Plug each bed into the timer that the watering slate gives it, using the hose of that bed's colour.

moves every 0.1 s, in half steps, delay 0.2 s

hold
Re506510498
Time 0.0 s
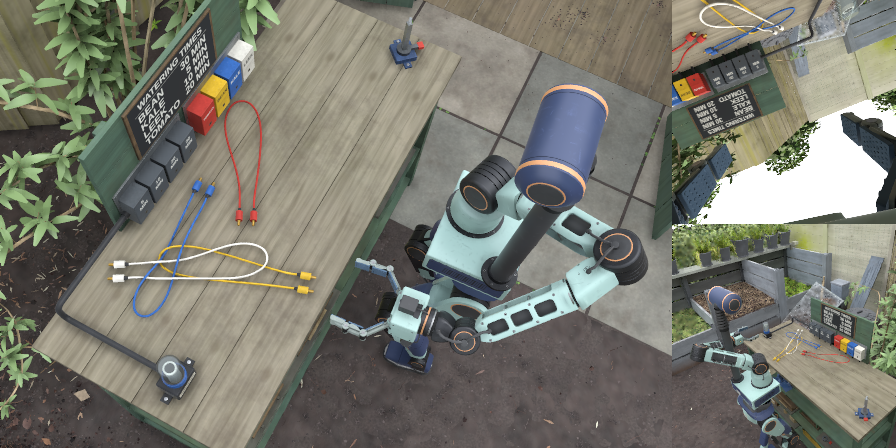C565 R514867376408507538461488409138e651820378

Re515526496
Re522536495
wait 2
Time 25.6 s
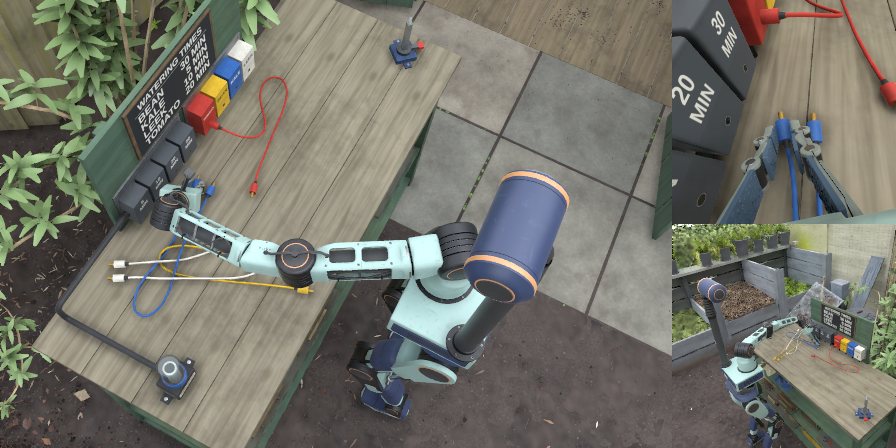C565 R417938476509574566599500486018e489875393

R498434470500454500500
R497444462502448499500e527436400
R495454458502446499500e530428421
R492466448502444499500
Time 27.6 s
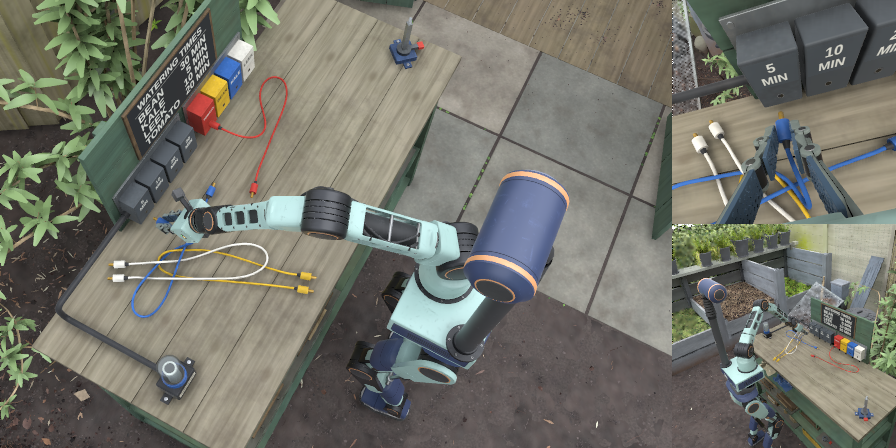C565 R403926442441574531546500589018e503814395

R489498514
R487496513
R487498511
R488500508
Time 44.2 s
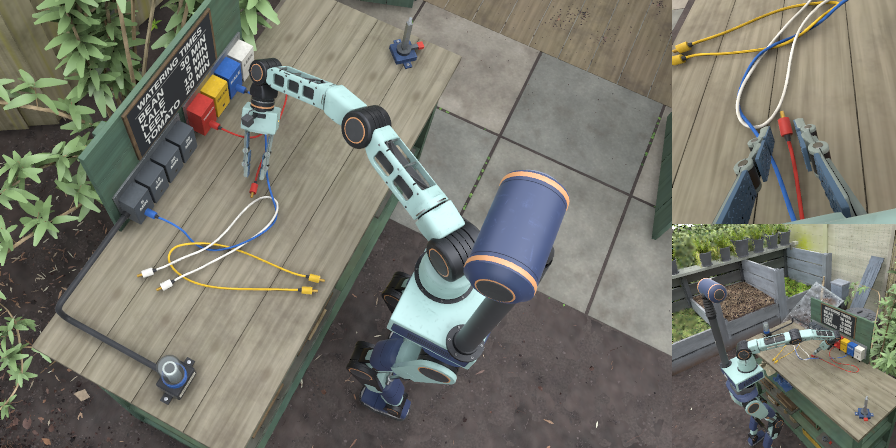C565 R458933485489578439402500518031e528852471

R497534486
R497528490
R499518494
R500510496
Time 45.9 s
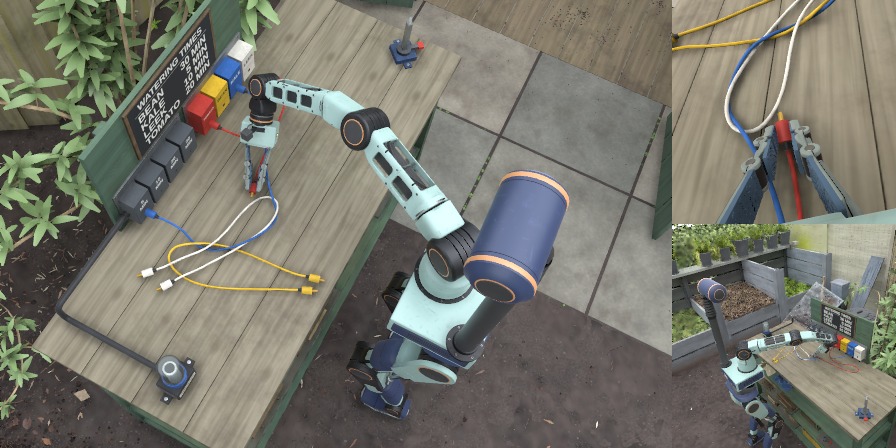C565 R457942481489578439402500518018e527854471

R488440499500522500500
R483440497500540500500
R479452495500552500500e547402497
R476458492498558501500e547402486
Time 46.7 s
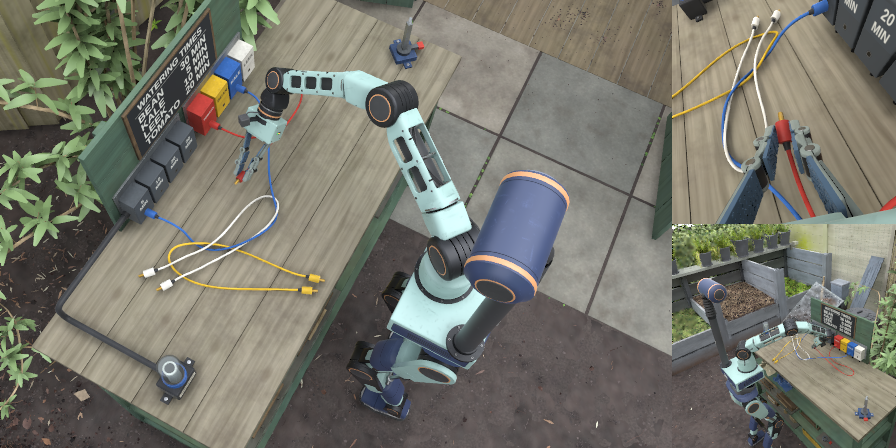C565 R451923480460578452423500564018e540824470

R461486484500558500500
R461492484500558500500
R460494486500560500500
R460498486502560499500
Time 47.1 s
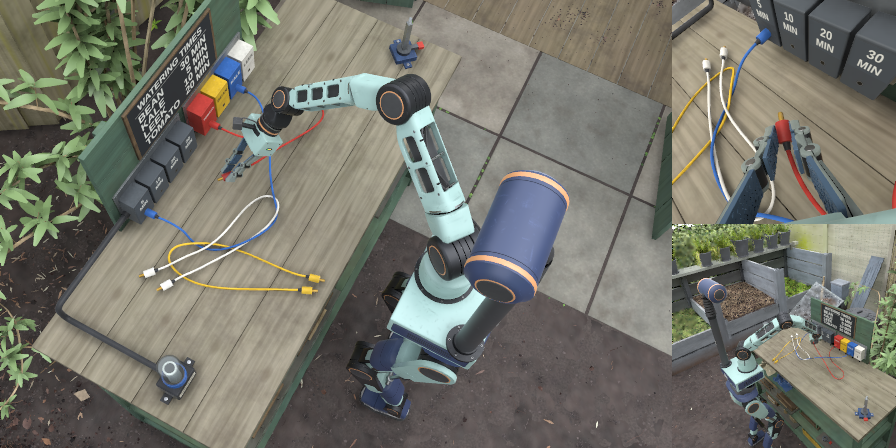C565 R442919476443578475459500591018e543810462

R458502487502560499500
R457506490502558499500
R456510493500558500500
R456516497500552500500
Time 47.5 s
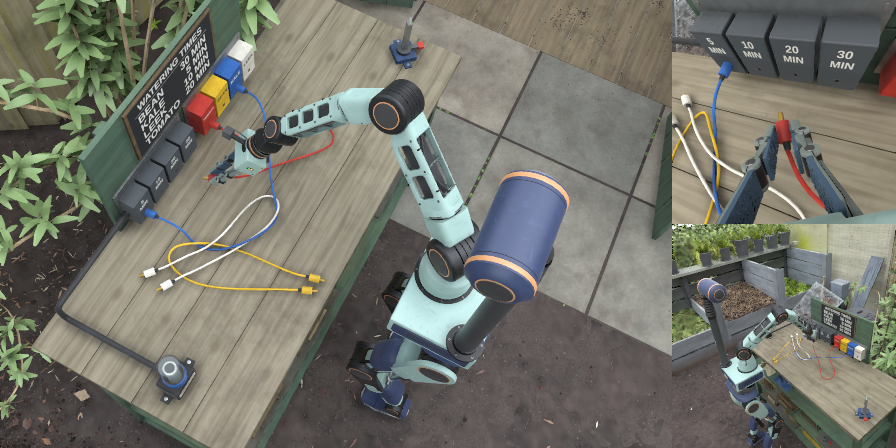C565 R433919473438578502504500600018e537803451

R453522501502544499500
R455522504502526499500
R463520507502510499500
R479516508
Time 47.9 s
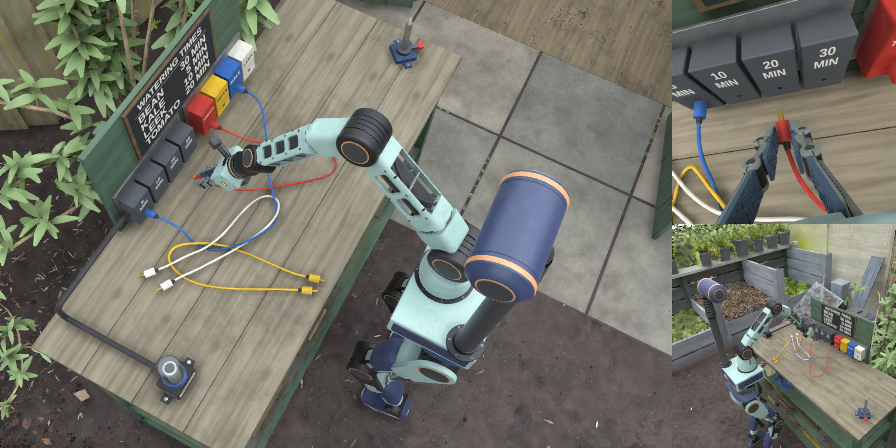C565 R424922473444579525542501591018e518804430

R490510503
hold
hold
R496500506500502500500
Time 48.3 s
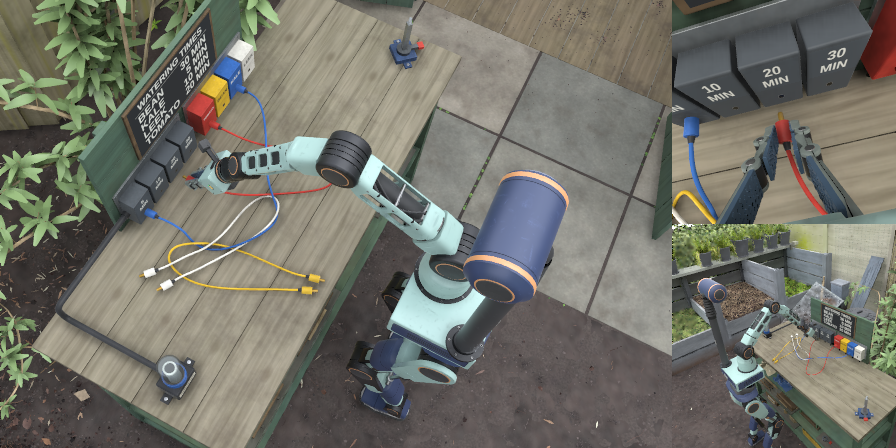C565 R419926474445579528546500589018e511808423

R494498510
R490498512
R489500514
R486500512
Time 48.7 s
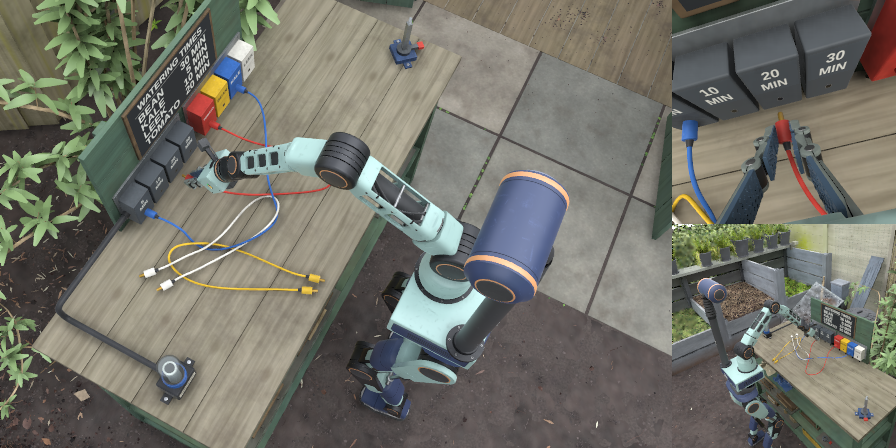C565 R418926475445579529547500588018e510809422

R487500509
R487498506
R491500504
R489500505
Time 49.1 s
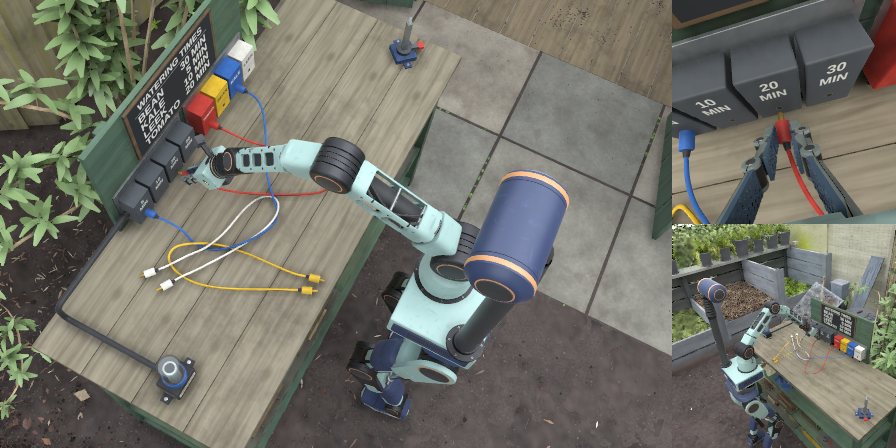C565 R415926478446579529547500588018e508812421

R488500508
R485500510501502502500
R481498512
R473496518504500504500
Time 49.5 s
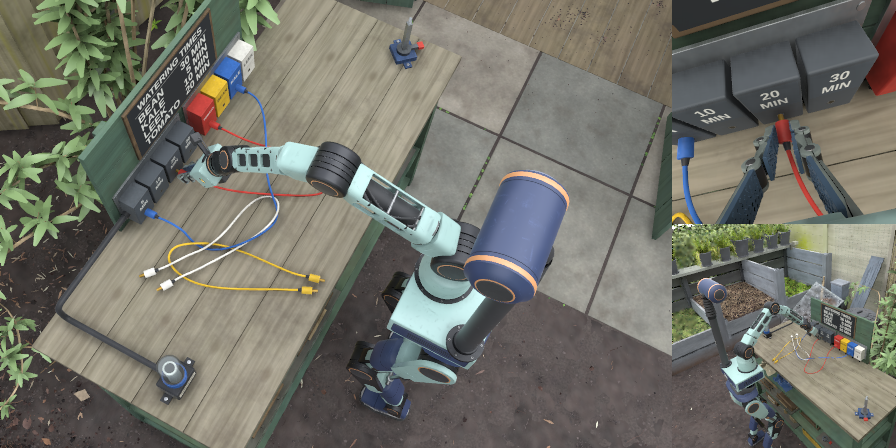C565 R413926479446579529547500588018e506814420

R470494521505500506500
R465494524506502508500
R468492525506502508500
R468492525507502510500
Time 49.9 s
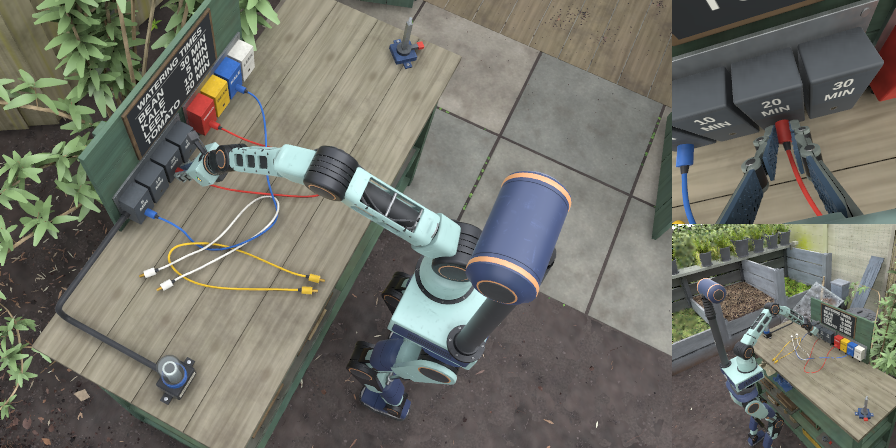C565 R410926480445578529547500588018e504817420

R469492524
R478494518505502506500
R487496509504502503500
R496496504500502500500
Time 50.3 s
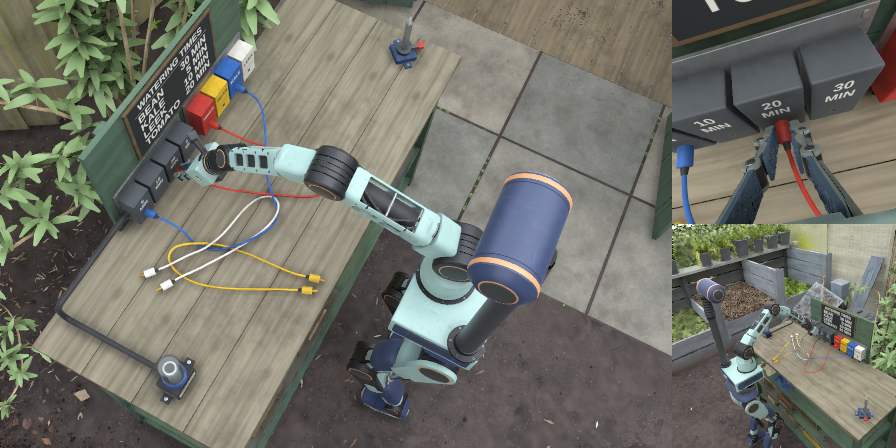C565 R410926480445578529546500589018e504817420

R502498499499502498500e494500483
R504498498e495500485
hold
hold
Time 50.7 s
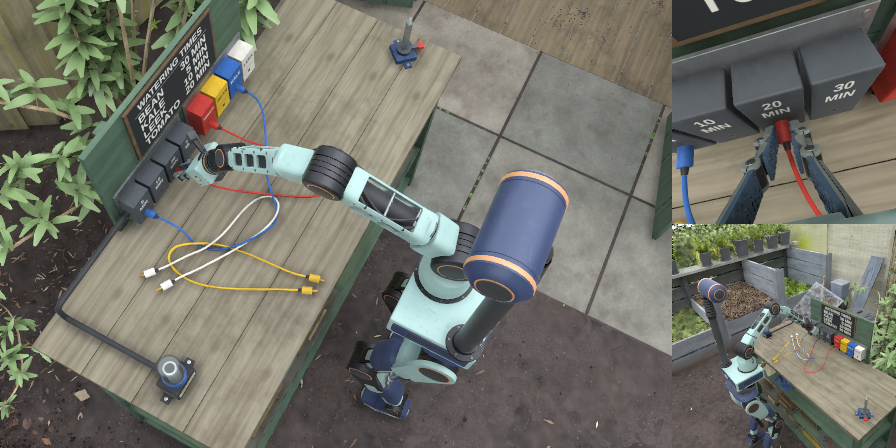C565 R410926480446579529547500588018e504816419

R504498498499500498513
hold
R504500498
hold
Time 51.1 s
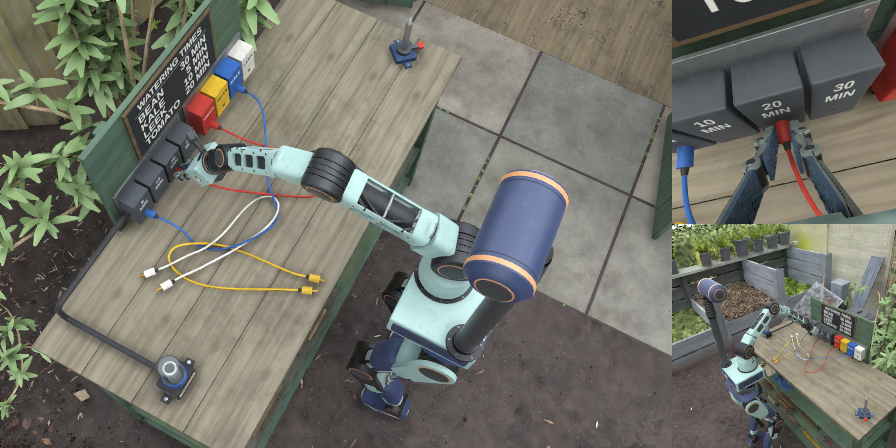C565 R410926480446579529547500588019e504816418

R502500499
R506488495
R512474488
R517462471500498500500
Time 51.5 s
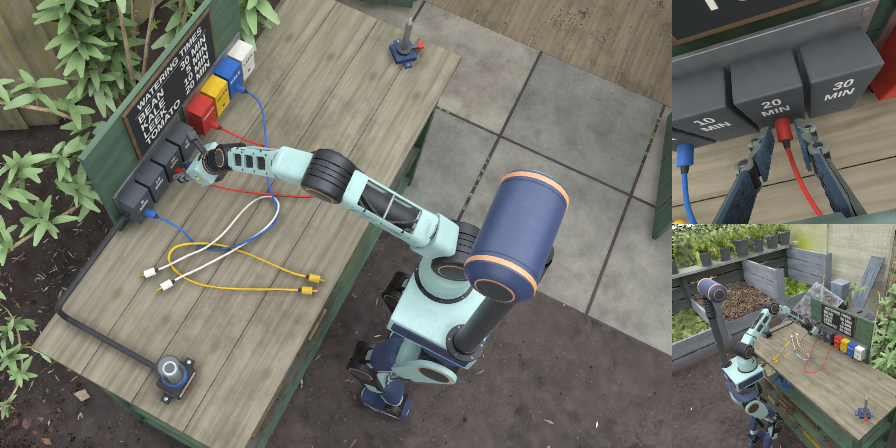C565 R411925480446579529547500588031e504816417

R517458454500494500500
R509464428497482499500
R498478410496470497500
R489492405497460499500
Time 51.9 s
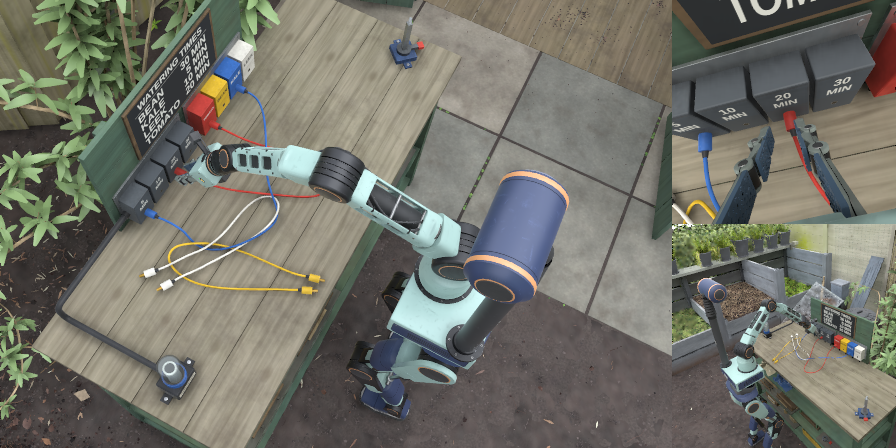C565 R414918473445579527545500589031e508808414

R484500405496454502500
R484504408497454504500
R484508405498454505500
R483512402498452510500e515518571
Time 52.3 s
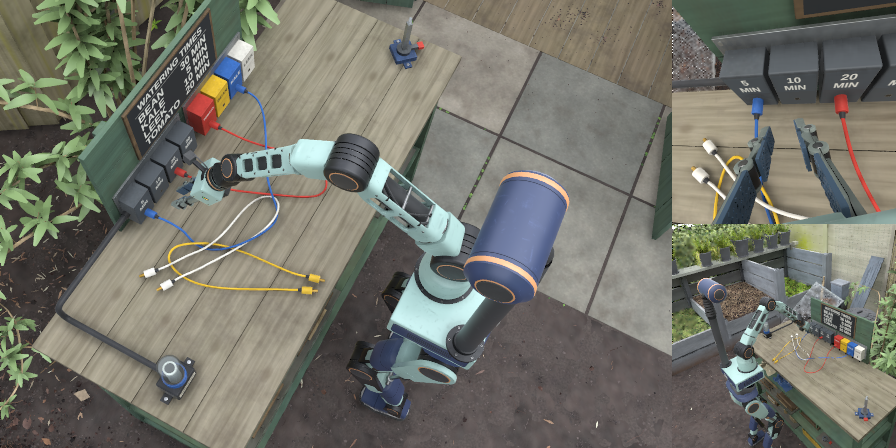C565 R413915453440580510518502598031e515802419

R481514407498454514500e513532581
R479524412499456516500e507554590
R475536418499460516500
R475546441497474513500
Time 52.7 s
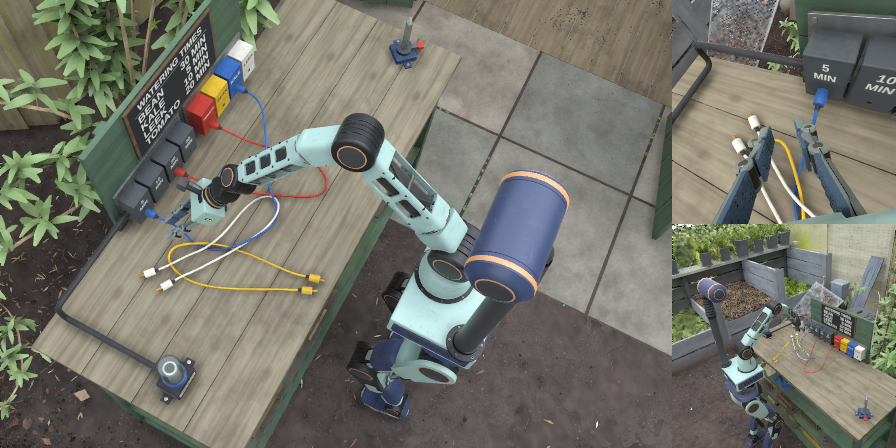C565 R409918432435575488484502599031e518805433

R476550461499488507500
R481544476499494503500
R488532490
R495518498
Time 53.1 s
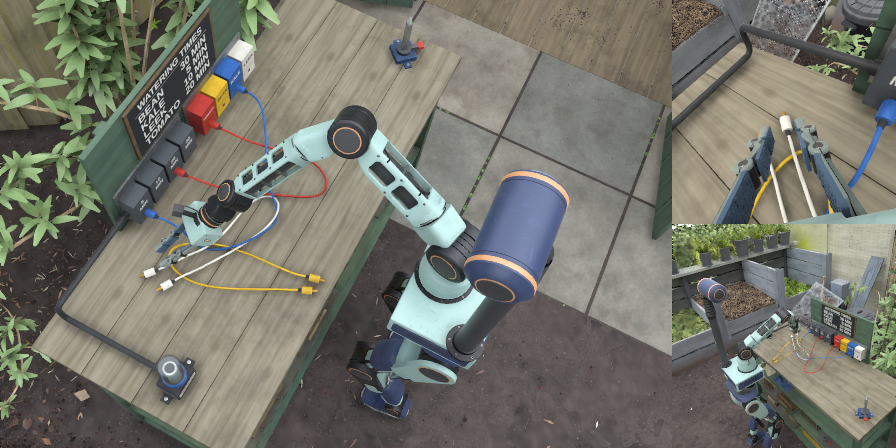C565 R404927418433570475464500593031e516820447

hold
hold
hold
R491504500
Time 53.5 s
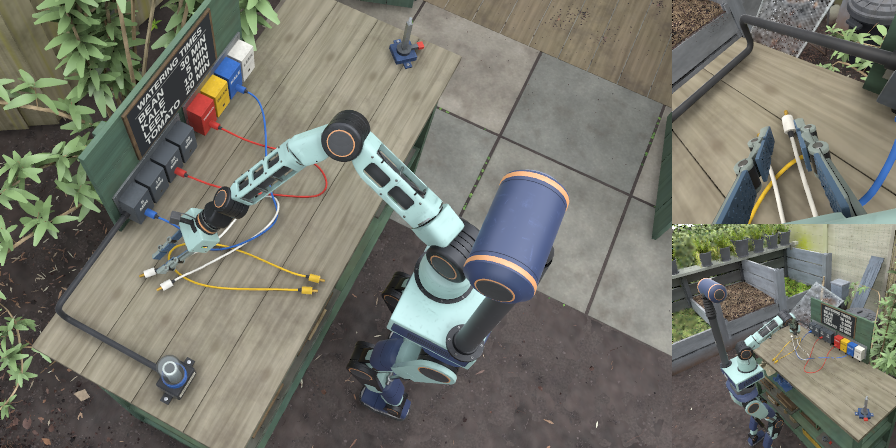C565 R402931417433570473463500593031e514825448

R482510500
R479520497503500496500
R478528495502500495500
R479532493
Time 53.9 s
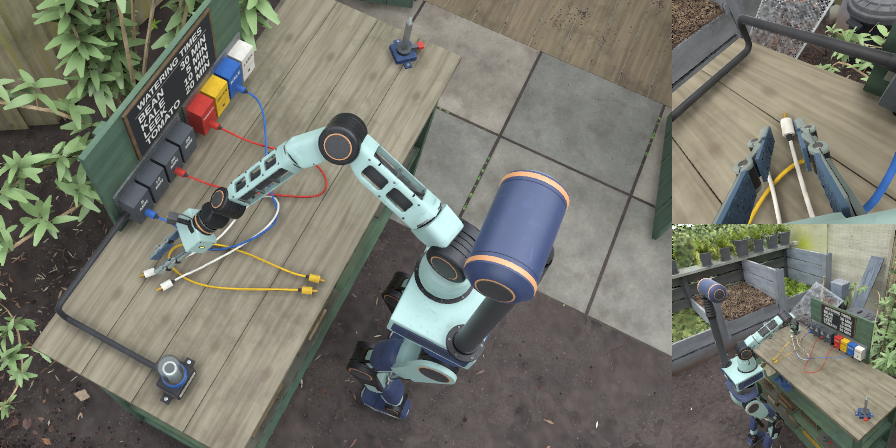C565 R400933417434570474463500593031e512826446

R482534495501500497500
R487526497
R494518496
R497510499
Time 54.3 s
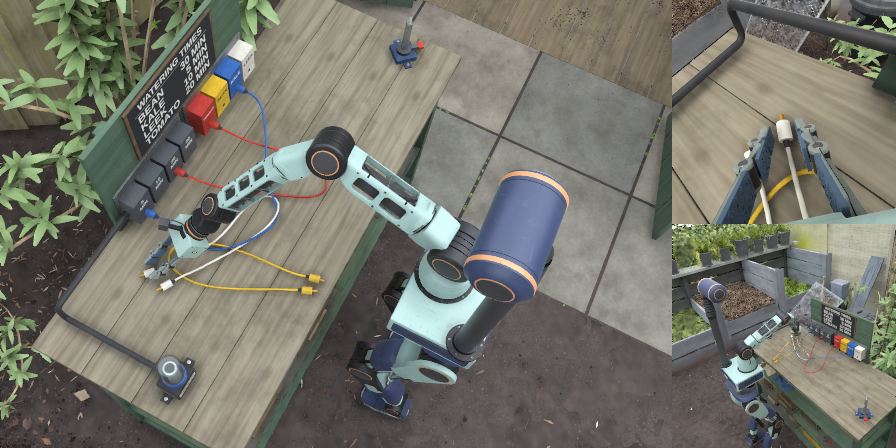C565 R395940415436572474463500593031e506830440

hold
hold
R500500500500500500469
hold
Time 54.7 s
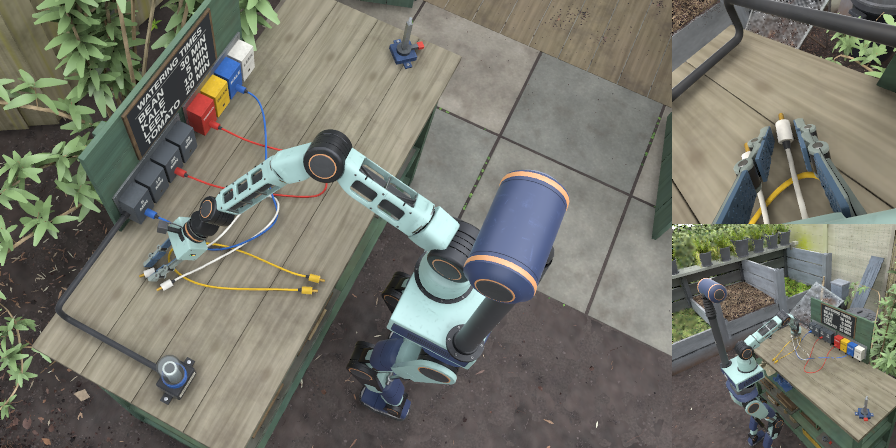C565 R395942415436572474463500593031e504832439

hold
hold
hold
hold
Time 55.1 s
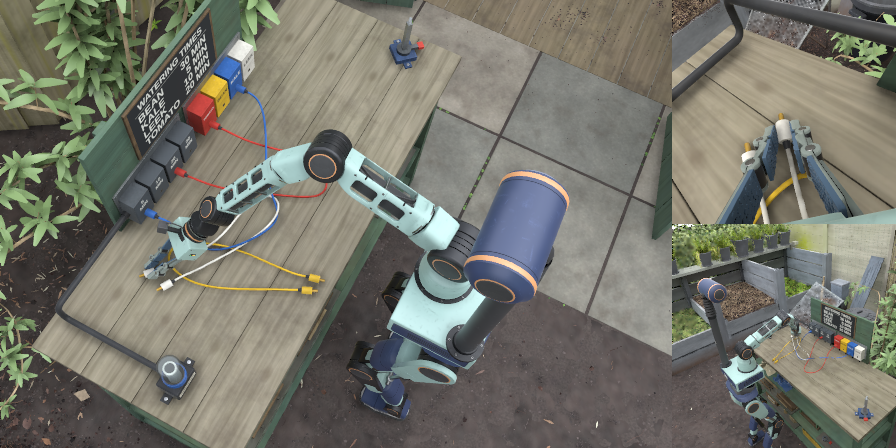C565 R395942415436572474463500593019e504832439

hold
hold
R501484502
R504464503
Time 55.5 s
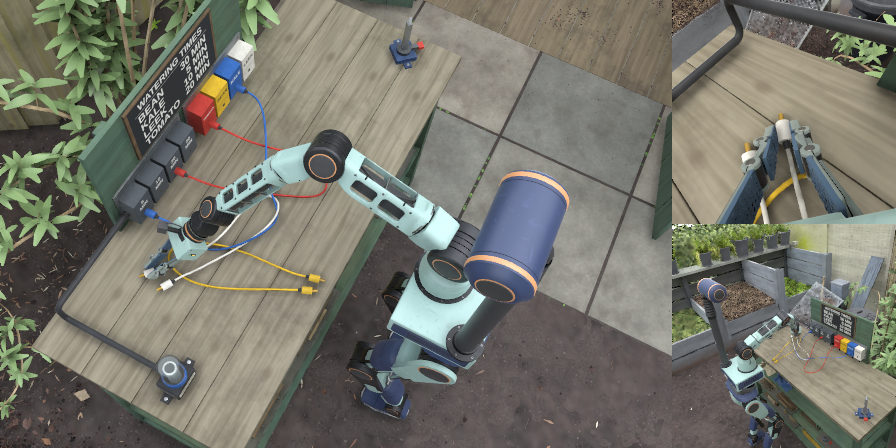C565 R395942415436572474463500593018e504832439

R508438507
R513422513500502500500
R521412534500506500500e534422479
R532416551500508500500
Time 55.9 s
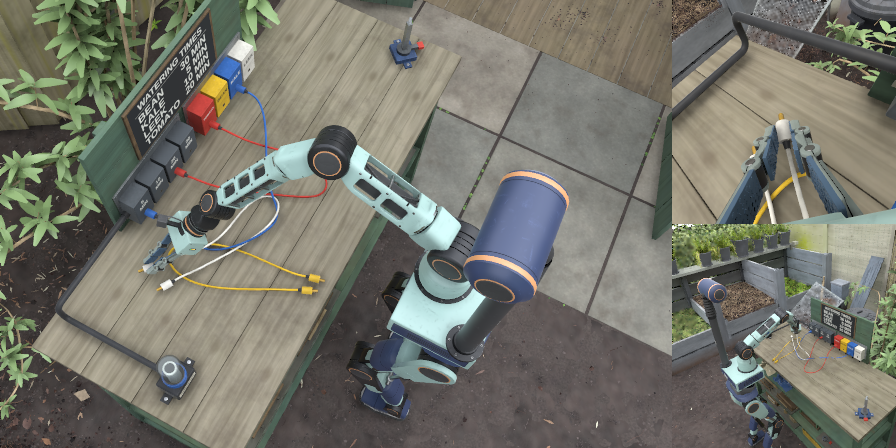C565 R396932416435572474463500593018e506826438

R544440576500512500500
R552470592500516500500
R555486602498520501500
R556492604498520501500
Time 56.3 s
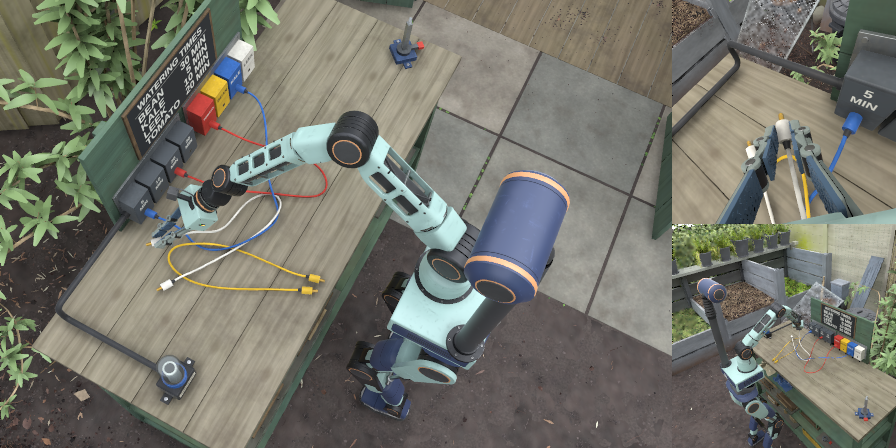C565 R404917430433572480471500596018e516811437

R556494604500520500500
R555498602500522500500
R557498601501522502500
R558498605501522502500e557500543
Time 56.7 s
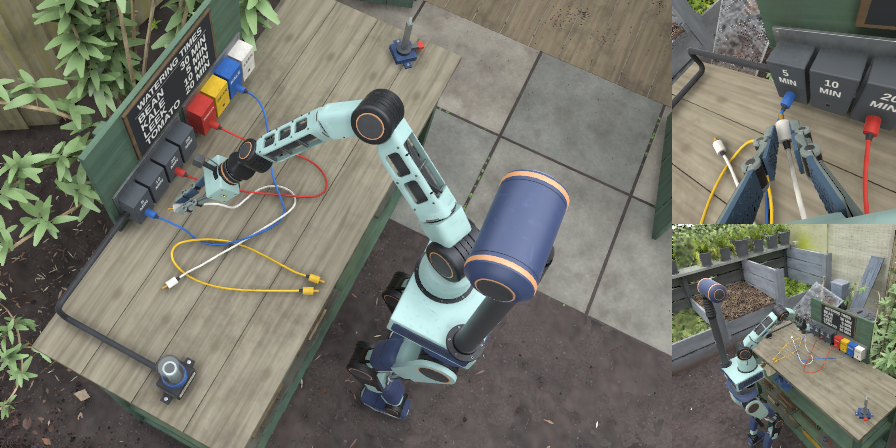C565 R416914452430571490486500599018e529807449

R558500605500522500500
R555500602500522500500
R557502601500520500500
R558502605501522502500
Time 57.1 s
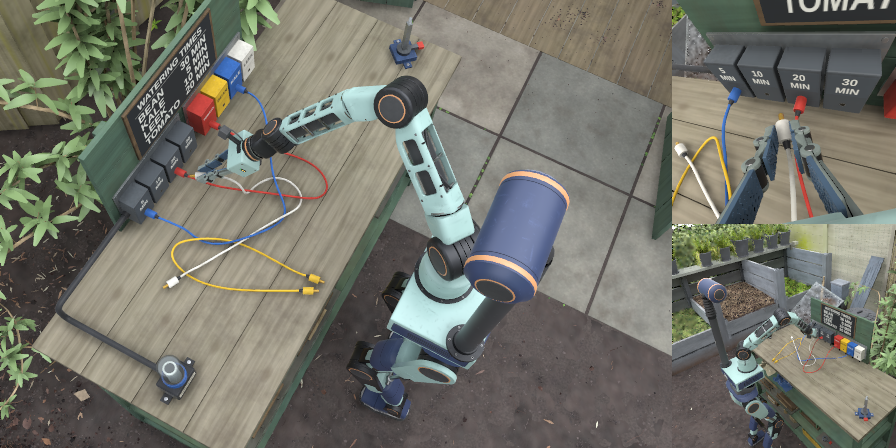C565 R429914475429570502503500600018e541807458

R557502606501522502500
R557504606501522502500
R557504601500522500500
R558504603500522500500
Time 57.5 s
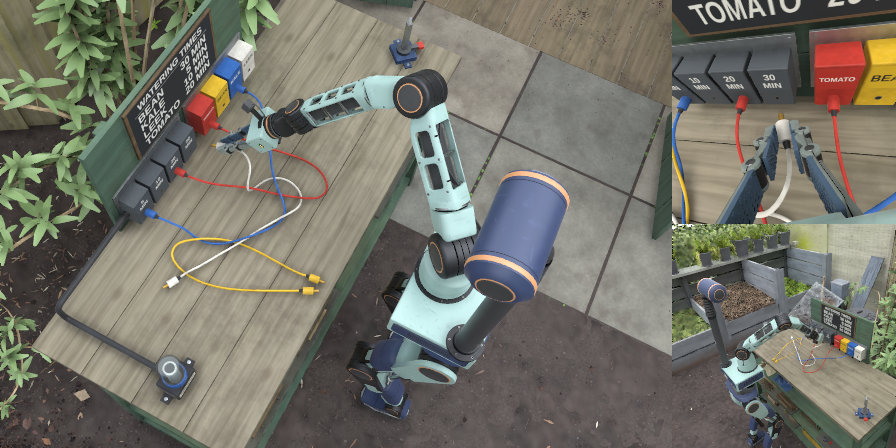C565 R441915498430570514519500598018e552809465

R558506605501522502500
R556508604501522502500
R558508605500520500500e506510508
R558510603500516500500e494510505
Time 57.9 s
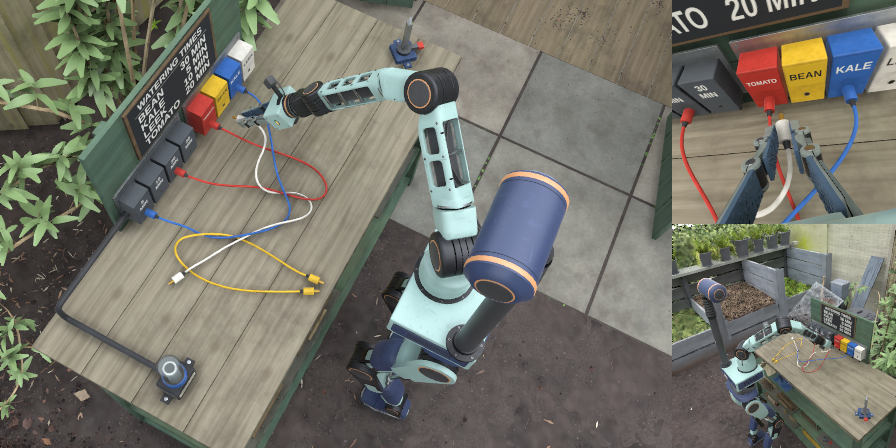C565 R454916521432569525535500594018e559811469

R555512602503514501500e491518509
R548516601503510501500e487528513
R529526595500506500500e477544520
R508538581
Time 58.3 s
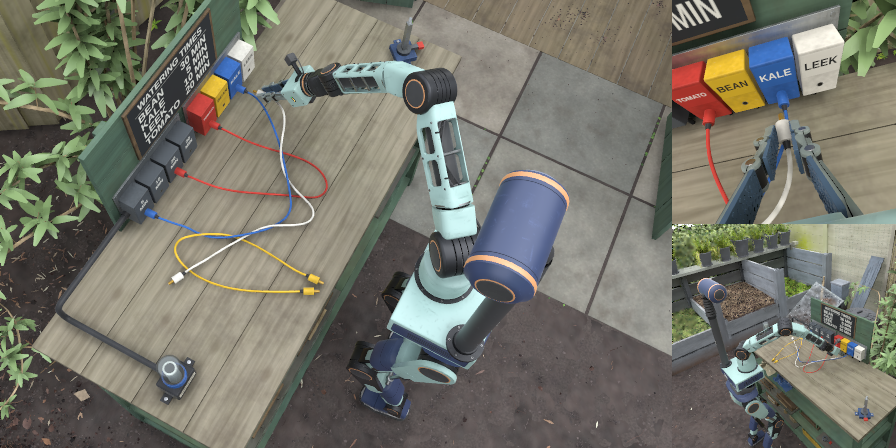C565 R466919544435569533545500589018e558814471

R490540556502502499500
R482530531
R486516512
R494506505
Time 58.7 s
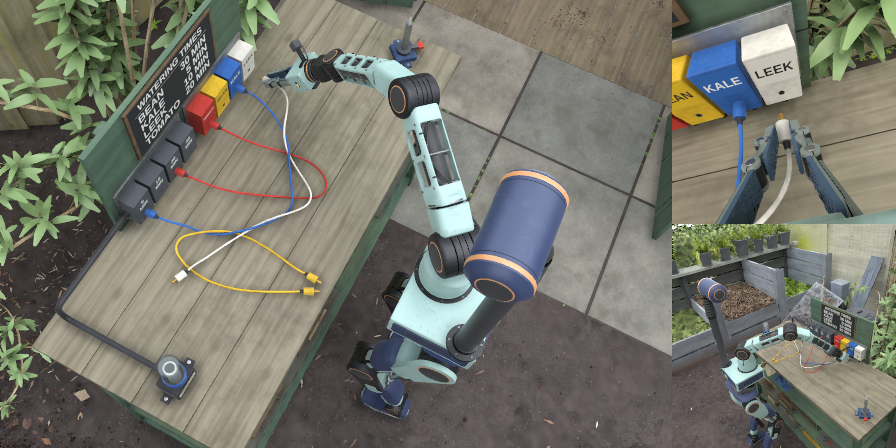C565 R467926559436569533547501588018e552825476

hold
hold
hold
R496496504
R492492511
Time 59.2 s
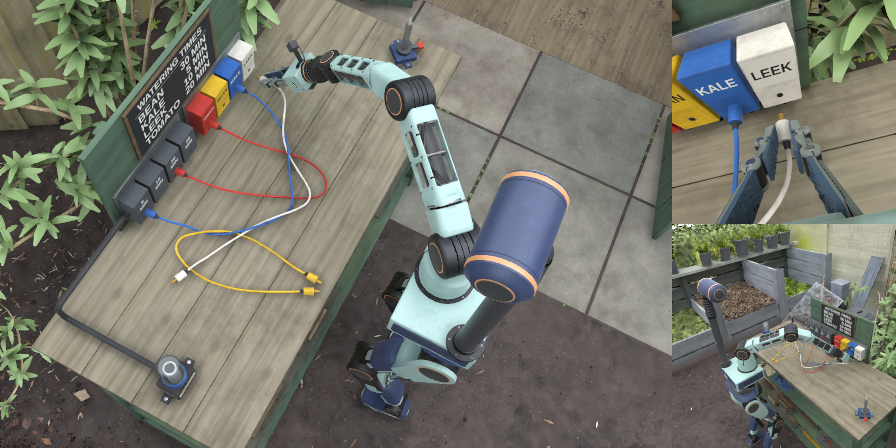C565 R466928560436569534547500588018e550829476

R487490513
R485492514500502500500
R484494512
R485498510
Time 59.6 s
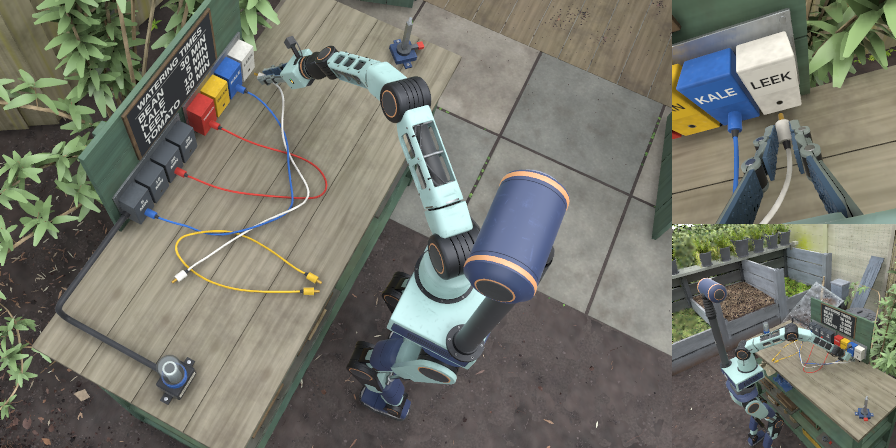C565 R464926562436569534547500588018e548830476

R488500508
R489500505
R489500505
R487500506
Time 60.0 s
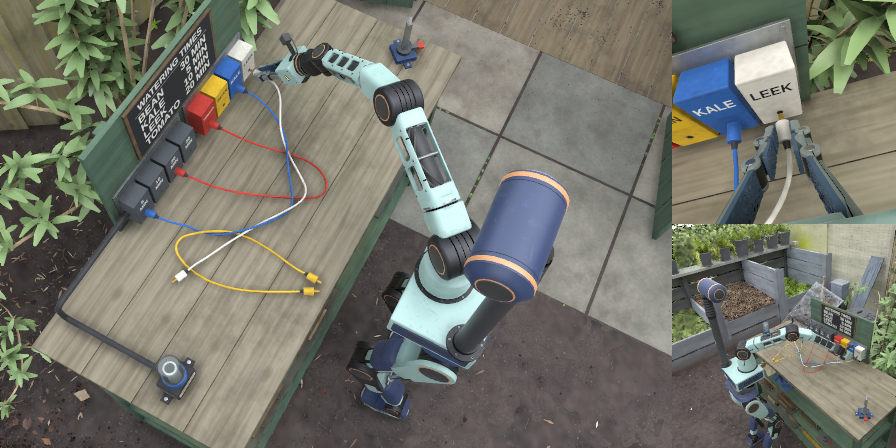C565 R461926564436569535548500588018e544832475

R483500506
R477498507502498504500
R464498509503498505500
R456498511503498505500
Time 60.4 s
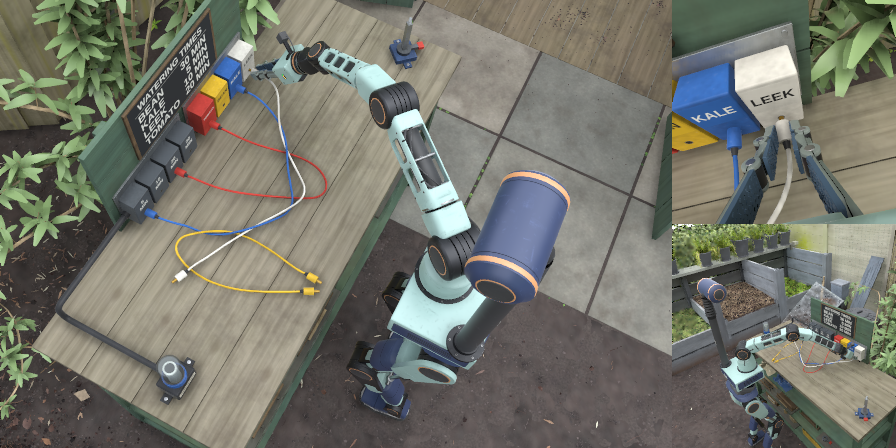C565 R459925565436569534548500588018e542834475

R449496510504498507500
R450496507504498509500
R450496507
R453496505
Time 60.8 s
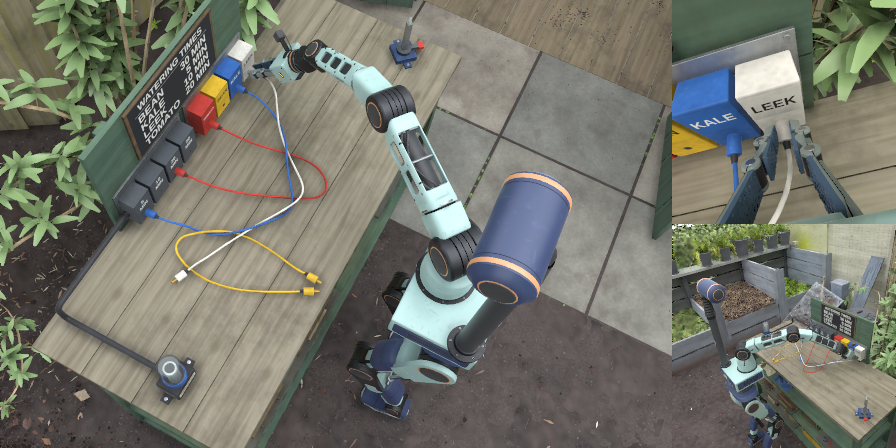C565 R457926566436569534547500588018e539838475

R467496505504500507500
R481498503502500504500
R492498502501500502500
R502500499500502500500
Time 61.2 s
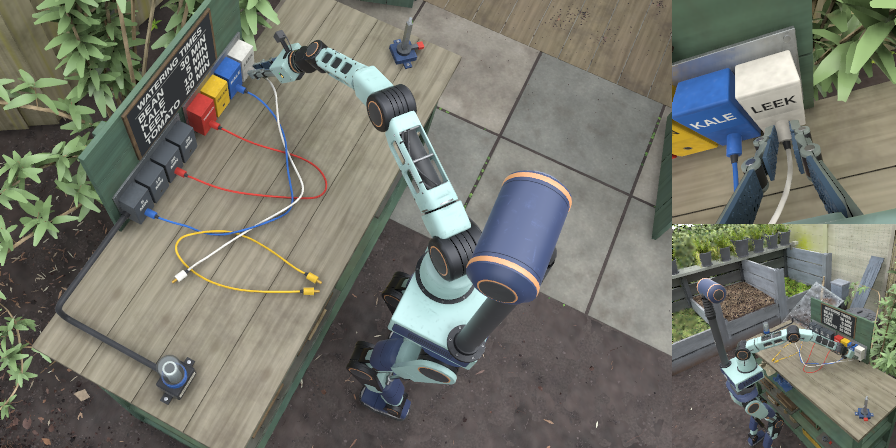C565 R457926566436569534547500588018e540837475

R504500498
hold
hold
R504500498499500498513
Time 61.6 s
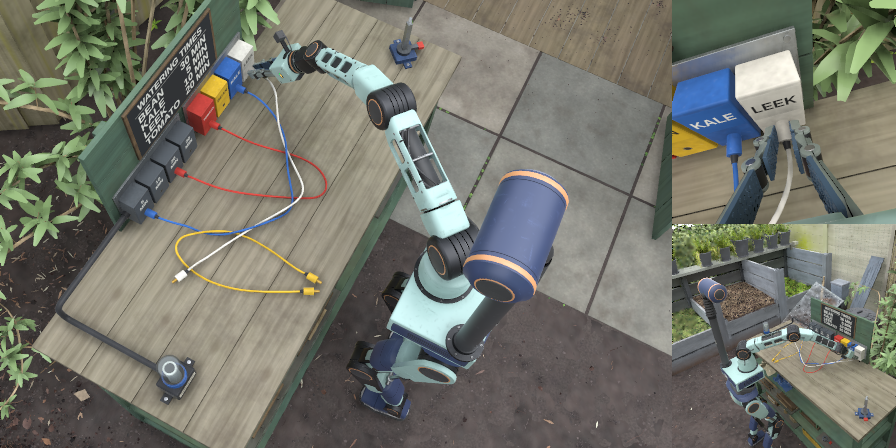C565 R457926566436569535548500588018e540836475

hold
hold
hold
R500498500
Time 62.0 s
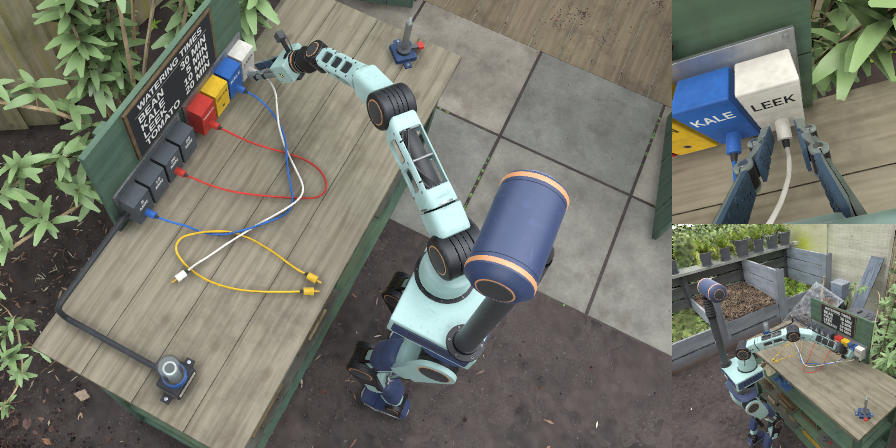C565 R457925566437569534548500588031e540836475

R508488494
R515476486
R519460466
R516456443500498500500
R503464416498492496500e519424466
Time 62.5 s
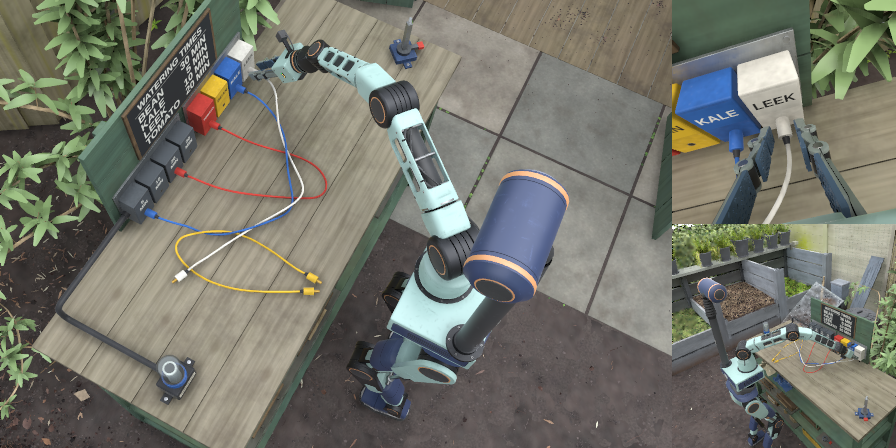C565 R459923565437569535548500588031e542832474

R485478398497486495500e503434461
R470490390498480492500e489448461
R468496389498474487500e481460462
R468500391498470487500e478468464
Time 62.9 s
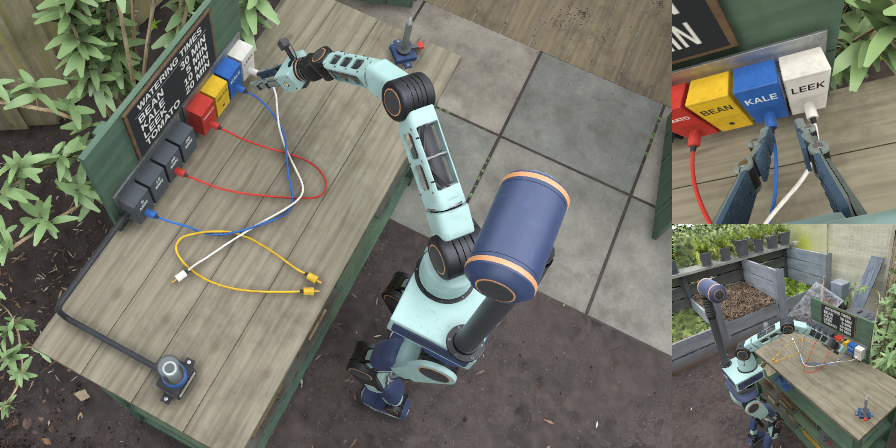C565 R460915548436570531544499590031e547816468

R468500391496466488500
R468502391496464491500
R468502393496466491500
R468502393496466493500
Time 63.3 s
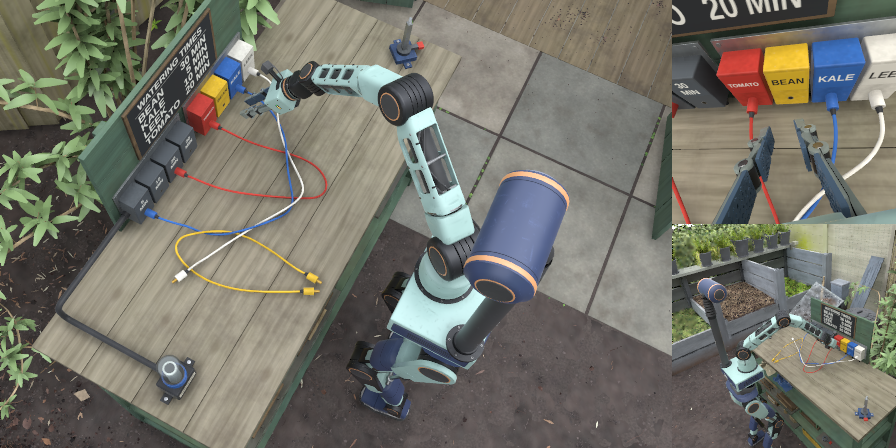C565 R453915524437576517523497597031e543808460

R466504390497464495500
R468504391496464497500
R469504392497464499500
R468506393496464502500
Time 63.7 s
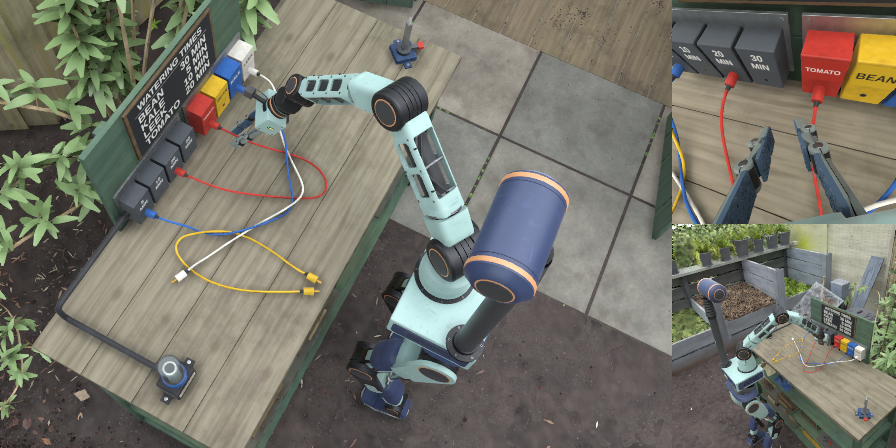C565 R446915500439579499497498600031e540805455

R468508393496464502500
R468508393495466503500e479508493
R468506395496466504500e478512495
R469508392495466507500e480516501
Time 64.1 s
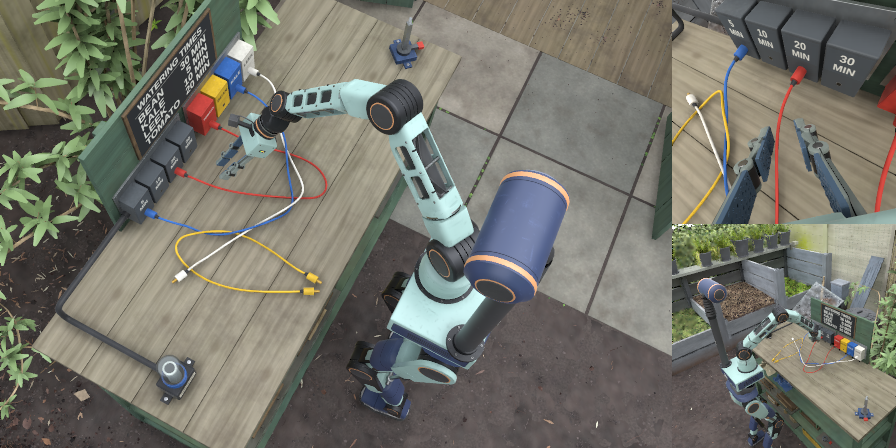C565 R439917476441579481470500595031e537805453

R470510394495468509500e479520503
R468510391494470510500e477522503
R468514389495472509500
R466518394497478508500
